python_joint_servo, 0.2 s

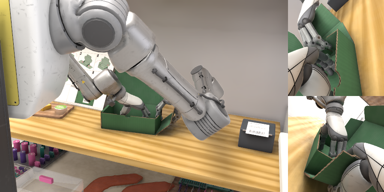R joints 23 41 -9 79 95 -75 -69, 624 -326 41, 10 33 -94, 29 89 34, 26, tips 16 33 132, 25 77 135, 7 74 134, -11 90 132. L joints 86 6 -125 74 17 -22 85, 617 -197 19, 25 7 -97, -39 92 -4, 65, tips 12 -11 134, 24 -93 135, 7 -92 135, -11 -93 132. Torso joints 830. Base. Camera -566 -444 540, 93 16 -31, 18 -98 3
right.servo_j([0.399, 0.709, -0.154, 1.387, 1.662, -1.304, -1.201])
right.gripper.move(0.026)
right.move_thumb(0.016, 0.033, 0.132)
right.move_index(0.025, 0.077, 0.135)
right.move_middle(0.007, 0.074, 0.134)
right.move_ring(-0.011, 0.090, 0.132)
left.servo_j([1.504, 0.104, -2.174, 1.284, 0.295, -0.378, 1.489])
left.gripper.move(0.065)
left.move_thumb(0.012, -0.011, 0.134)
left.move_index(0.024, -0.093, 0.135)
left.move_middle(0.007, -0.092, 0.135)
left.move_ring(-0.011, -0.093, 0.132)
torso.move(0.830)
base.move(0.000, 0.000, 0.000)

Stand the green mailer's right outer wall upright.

right.servo_j([0.383, 0.706, -0.138, 1.393, 1.663, -1.282, -1.208])
right.gripper.move(0.011)
right.move_thumb(0.016, 0.056, 0.123)
right.move_index(0.023, 0.056, 0.128)
right.move_middle(0.006, 0.072, 0.133)
right.move_ring(-0.011, 0.081, 0.131)
left.servo_j([1.496, 0.084, -2.196, 1.259, 0.320, -0.370, 1.484])
left.move_index(0.025, -0.092, 0.136)
torso.move(0.829)
